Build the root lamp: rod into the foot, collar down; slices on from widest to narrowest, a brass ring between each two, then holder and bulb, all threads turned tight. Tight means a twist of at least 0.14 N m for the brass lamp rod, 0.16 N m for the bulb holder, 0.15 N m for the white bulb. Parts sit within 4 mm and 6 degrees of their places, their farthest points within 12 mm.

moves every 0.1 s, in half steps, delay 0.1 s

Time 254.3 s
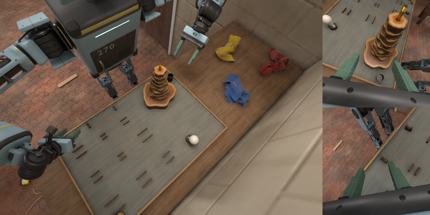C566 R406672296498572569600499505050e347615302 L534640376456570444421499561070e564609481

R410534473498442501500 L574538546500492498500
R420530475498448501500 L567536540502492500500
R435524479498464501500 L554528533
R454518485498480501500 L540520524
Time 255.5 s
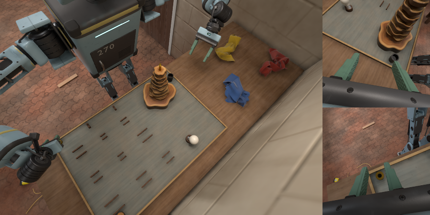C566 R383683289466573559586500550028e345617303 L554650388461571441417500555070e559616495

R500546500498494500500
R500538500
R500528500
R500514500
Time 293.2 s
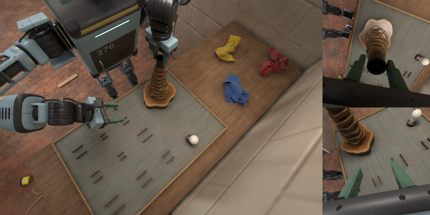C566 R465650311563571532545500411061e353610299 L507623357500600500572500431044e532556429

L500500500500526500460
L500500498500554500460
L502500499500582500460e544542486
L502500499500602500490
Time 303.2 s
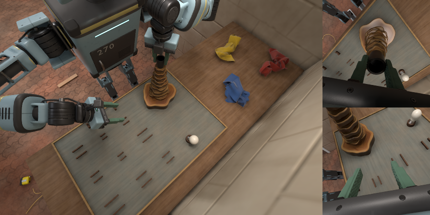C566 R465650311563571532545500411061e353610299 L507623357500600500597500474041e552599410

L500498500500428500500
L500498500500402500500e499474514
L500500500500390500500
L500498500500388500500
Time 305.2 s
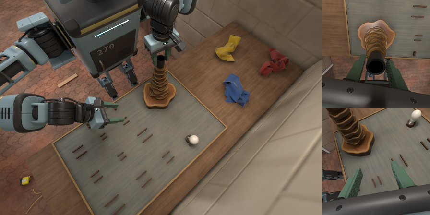C566 R465650311563571532545500411061e353610299 L507623357500600500420500440044e544569424

L498498500500388500500
L498498500500386498500
L500500500500386498500
L500500500500388500500
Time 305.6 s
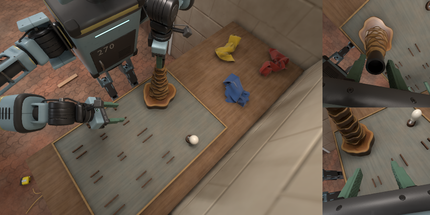C566 R465650311563571532545500411061e354610299 L507623357500600500494500400044e538562426

L500500500500388500500e460464511
L500500500500390500500
L500500500500422500500
L500500500500468500500
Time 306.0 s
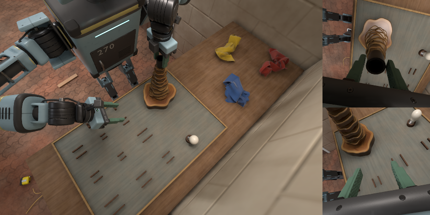C566 R465650311563571532545500411061e354610299 L507623357500600500569500427044e529554429

hold
hold
L500500502500526500460e517514498
L498500501500554500460
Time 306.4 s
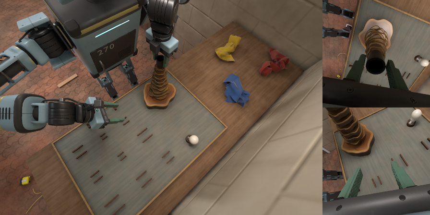C566 R465650311563571532545500411061e353610299 L507623357500600500572500431044e528553429

L500502502500580500460
L500500500500600500490
L502500500500610500490
L502500500500612500490
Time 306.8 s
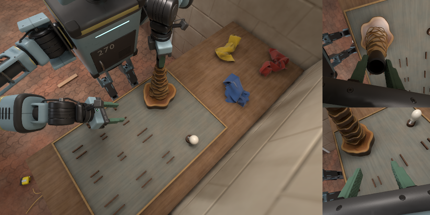C566 R465650311563571532545500411061e353610299 L507623357500600500515500401035e535559427

L502500500500612500500
L502500500500612500500e525530489
L502502500500612500500
L500502500500612500500
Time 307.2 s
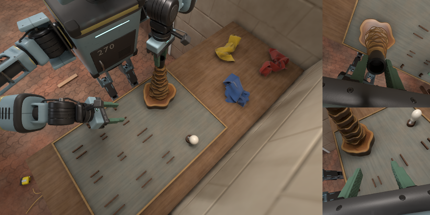C566 R465650311563571532545500411061e353610299 L507623357501600500435500424034e542567425

L502502499500612500500e519532488
L502502499500612502500
L500502498500612500500
L500502498500612500500e513526489
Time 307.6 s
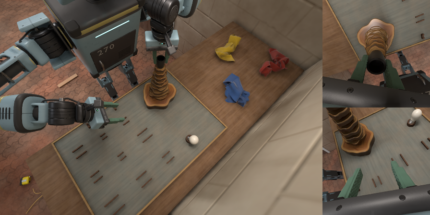C566 R465650311563571532545500411061e354610299 L507623357501600500400501500034e547574422

L500502498500612500500
L500502498500612500500
L500502498502612500500
L500502498500612500500
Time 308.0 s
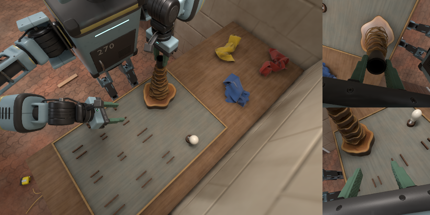C566 R465650311563571532545500411061e354610299 L507624357500600500434500575034e550581420

L500502498500614500500e507524489
L500502500500614500500
L500502500500612500500
L500500498500612500500
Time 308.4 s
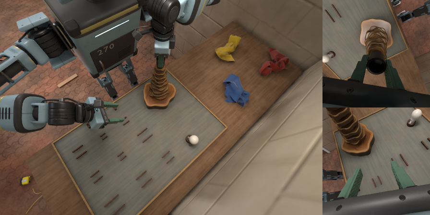C566 R465650311563571532545500411061e354610299 L507624357500600500514500599034e552587417

L500500500500612500500e503522488
L500500500500612500500
L500500500500612500500
L500500500500614500500
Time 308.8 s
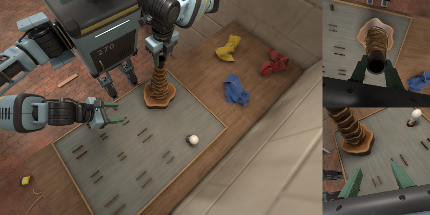C566 R465650311563571532545500411061e353610299 L507624357500600500584500555034e553593414

L500500500500614500500e500518490
L500500500500604500500
L501500502500564500500
L502500500500522500500
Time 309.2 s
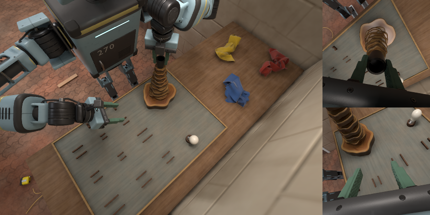C566 R465650311563571532545500411061e354610299 L507624357500600500598500479034e553598411

hold
hold
L502500500500476500510e498466516
L502500500500446500500e498450526
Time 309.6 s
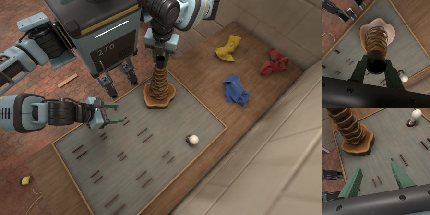C566 R465650311563571532545500411061e353610299 L507624357500600500597500477034e553599411

L500500502500416500500
L498502501500396500500e497472514
L500500500500386500500
L500498500500384500500
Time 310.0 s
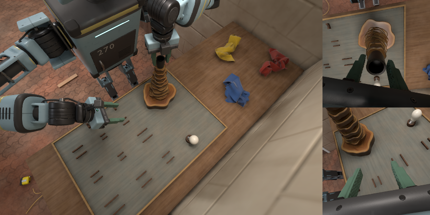C566 R465650311563571532545500411061e354610299 L507624357500600500590500543044e552590415

L500498500500384500500e492468515
L500500500500384500500
L500498500500384500500
L500500500500384500500e489468514
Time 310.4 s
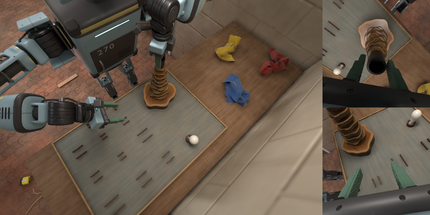C566 R465650311563571532545500411061e353610299 L507624357501600500524500597044e551583418

L500498500500384500500
L500498502500384500500
L500502500500384500500e485468513
L500500500500384500500
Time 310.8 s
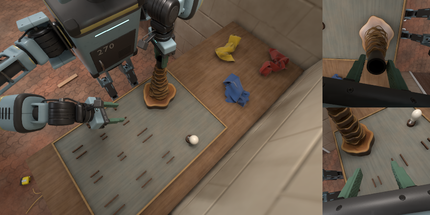C566 R465650311563571532545500411061e354610299 L507624357500600500440500580044e548577421

L498498500500384500500
L498500500500384500500
L500500500500384498500e476464515
L500500500500392498500
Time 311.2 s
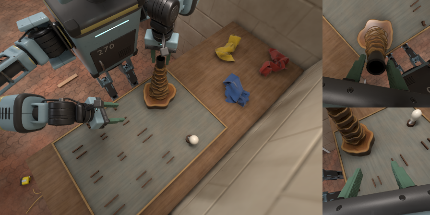C566 R465650311563571532545500411061e353610299 L507624357500600501400500503044e544570424

L500500500498434500500
L500498500498478500500
hold
hold
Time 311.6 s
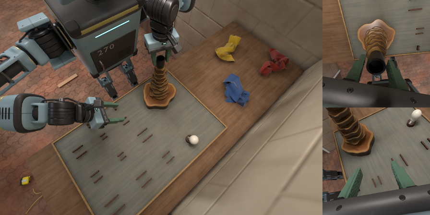C566 R465650311563571532545500411061e353610299 L507623357500600500407500463044e541565426

L500500500500524500460
L500500500500552500460
L500502500502578500462e514520491
L500502500502596500500
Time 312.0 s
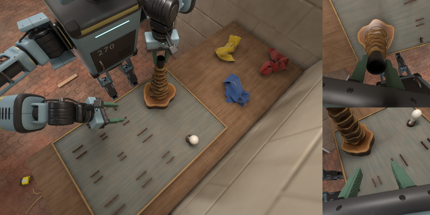C566 R465650311563571532545500411061e353610299 L507623357500600500401500489034e543567425

L500502500500604500500
L500502500500604500500e519530490
L500502500500604500500
L500502500500606500500
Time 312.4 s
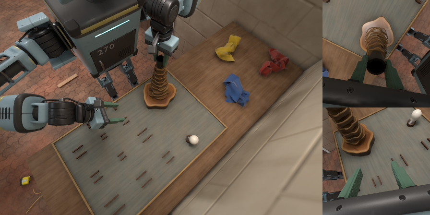C566 R465650311563571532545500411061e353610299 L507623357501600500422501562034e546573422

L500502500502606500500e513528489
L500504502502604500500
L500504502500604500500
L500504502500606500500e511528488
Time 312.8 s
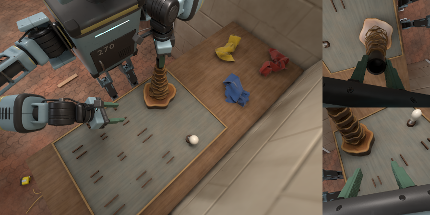C566 R465650311563571532545500411061e354610299 L507624357501600500491500600034e549580420

L500504502502606500500
L500504502502606500500
L500504502500606500500e507528487
L501502502500600500500
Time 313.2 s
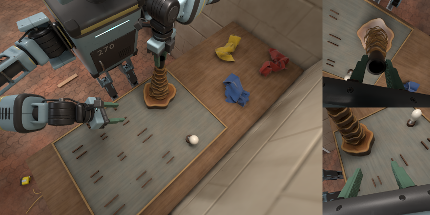C566 R465650311563571532545500411061e354610299 L507624357500600500564500577036e551586417

L500502502500564500500
L500502502500524500500
hold
hold
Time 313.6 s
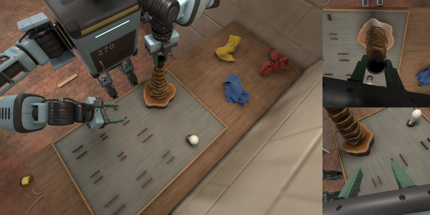C566 R465650311563571532545500411061e353610299 L507624357500600500588500548035e552590416

L500500502500502500540
L500500502500502500540e499490506
L502500500500502500540e497486505
L502500500500500500531e497490503
L500502500e500500500
